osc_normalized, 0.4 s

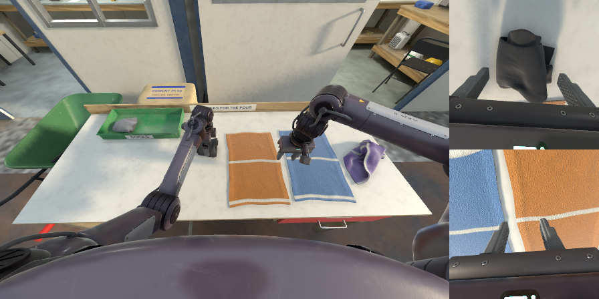R 462 -256 960, 9 0 -100, 4 100 1, 50. L 596 83 876, 8 0 -100, 100 -4 8, 110. Base. Head 0 54. Camera 129 -2 1483, 58 0 -82, 0 -100 0

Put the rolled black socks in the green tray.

[0.000, 0.000, 0.000, 0.000, 0.000, 0.000, 0.10, 0.004, 0.002, -0.168, -0.009, 0.040, 0.007, -1.00, 0.000, 0.000, 0.000, 0.000, 0.000]
